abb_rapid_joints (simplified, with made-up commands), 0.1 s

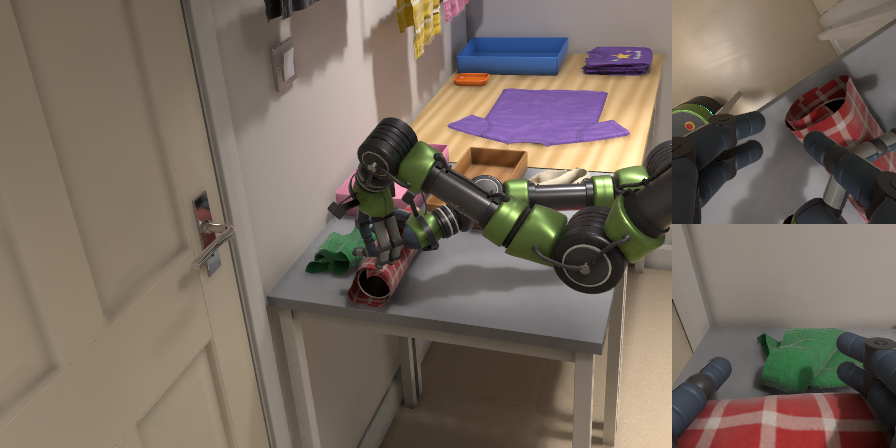R joints -20 26 64 59 -30 33, 796 54 79, 96 9 -25, 11 -99 10, 75, tips 0 -47 146, 12 45 147, -12 46 147. L joints 0 37 82 21 -84 150, 712 179 127, 0 0 -100, 82 -57 0, 27, tips 0 23 145, 12 -22 147, -12 -22 147. Torso joints 559. Base. Camera 129 1275 849, 46 -76 -47, -88 -46 -11
T_ROB_R: MoveAbsJ [-20.1,25.9,64.4,58.6,-30.3,33.0], v10, fine, tool0;
T_ROB_R: g_MoveTo 75.0;
T_ROB_R: Set_thumb [0.0,-46.8,145.9];
T_ROB_R: Set_index [11.5,44.9,146.6];
T_ROB_R: Set_middle [-11.5,45.7,146.5];
T_ROB_L: MoveAbsJ [-0.2,36.6,81.8,21.5,-84.4,150.0], v10, fine, tool0;
T_ROB_L: g_MoveTo 27.4;
T_ROB_L: Set_thumb [0.0,22.6,145.2];
T_ROB_L: Set_index [11.5,-21.6,146.6];
T_ROB_L: Set_middle [-11.5,-22.1,146.5];
Set_torso [558.7];
Set_base [0.0,0.0,0.0];

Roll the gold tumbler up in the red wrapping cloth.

T_ROB_R: MoveAbsJ [-19.7,28.6,58.8,63.0,-29.0,27.7], v300, fine, tool0;
T_ROB_R: g_MoveTo 74.5;
T_ROB_R: Set_thumb [0.0,-46.5,145.6];
T_ROB_R: Set_index [11.5,45.2,146.6];
T_ROB_R: Set_middle [-11.5,45.2,146.5];
T_ROB_L: MoveAbsJ [-0.2,36.7,81.6,21.5,-84.3,150.0], v10, fine, tool0;
T_ROB_L: g_MoveTo 28.0;
T_ROB_L: Set_thumb [0.0,23.5,145.4];
T_ROB_L: Set_index [11.5,-22.3,146.4];
T_ROB_L: Set_middle [-11.5,-22.0,146.6];
